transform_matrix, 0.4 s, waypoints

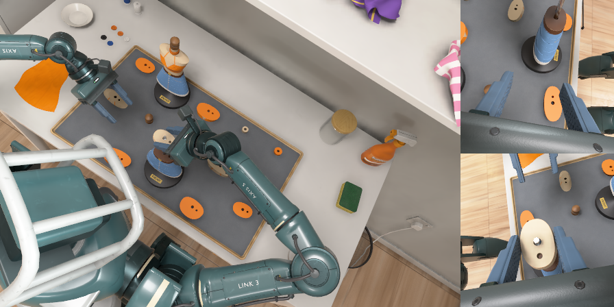R 348 -16 269, 1 71 -71, 100 -2 -1, 43. L 368 148 206, 0 -71 -71, -100 1 0, 61. Base. Camera 60 -212 1074, 40 4 -92, 51 -84 18
right matrix: 0.022 1.000 0.006 0.348 0.705 -0.019 0.708 -0.016 0.708 -0.012 -0.706 0.269; gripper: 0.043
left matrix: -0.007 -1.000 -0.002 0.368 -0.707 0.006 -0.707 0.148 0.707 -0.004 -0.707 0.206; gripper: 0.061
base: 0.000 0.000 0.000

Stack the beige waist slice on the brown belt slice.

right matrix: 0.025 1.000 0.003 0.349 0.703 -0.019 0.711 -0.017 0.711 -0.016 -0.703 0.220; gripper: 0.039
left matrix: -0.007 -1.000 -0.002 0.368 -0.708 0.006 -0.707 0.148 0.707 -0.004 -0.708 0.206
